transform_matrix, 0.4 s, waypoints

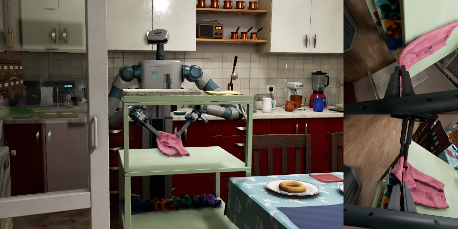R 372 -63 872, 28 72 -63, 91 0 41, 4. L 371 67 871, 30 -69 -65, 91 1 41, 5. Base. Camera 2793 -467 1301, -97 20 -12, 20 98 1
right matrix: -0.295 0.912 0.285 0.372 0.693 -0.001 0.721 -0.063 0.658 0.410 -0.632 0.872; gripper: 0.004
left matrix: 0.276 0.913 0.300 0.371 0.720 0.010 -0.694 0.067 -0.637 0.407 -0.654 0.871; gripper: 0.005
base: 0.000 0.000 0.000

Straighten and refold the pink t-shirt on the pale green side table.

right matrix: -0.122 0.986 0.114 0.381 0.690 0.002 0.724 -0.063 0.713 0.167 -0.681 0.886; gripper: 0.000
left matrix: 0.114 0.986 0.123 0.380 0.713 0.005 -0.701 0.067 -0.692 0.168 -0.702 0.885; gripper: 0.000
